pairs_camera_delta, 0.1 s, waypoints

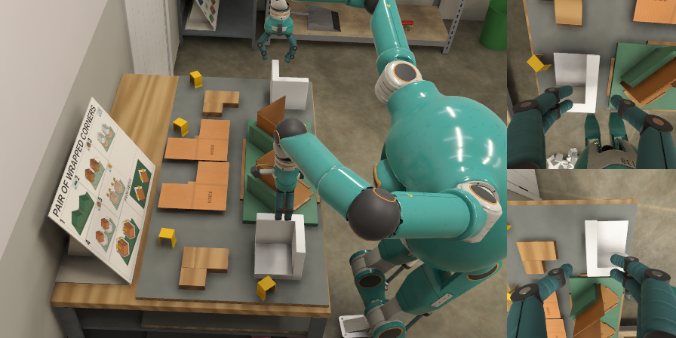R 75 -368 1820, -3 70 71, 100 2 3, 55, tips 0 -37 145, 12 36 147, -12 35 147. L 72 87 1387, -4 70 72, 2 -72 70, 55, tips 0 37 145, 12 -35 147, -12 -35 146. Base. Camera 1228, 4 -70 -71

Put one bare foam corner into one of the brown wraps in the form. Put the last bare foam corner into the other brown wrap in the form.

R: position x=+1 y=-2 z=+12 rotation rx=+0.6 ry=+0.9 rz=+1.3 grip=-1 thumb thumb_x=+0 thumb_y=+0 thumb_z=+1 index index_x=+0 index_y=+0 index_z=+0 middle middle_x=+0 middle_y=+0 middle_z=+0 | L: position x=+0 y=+0 z=+0 thumb thumb_x=+0 thumb_y=+0 thumb_z=+0 index index_x=+0 index_y=+0 index_z=+0 middle middle_x=+0 middle_y=+0 middle_z=+0 | base forward=+0 left=+0 turn_left=+0.0
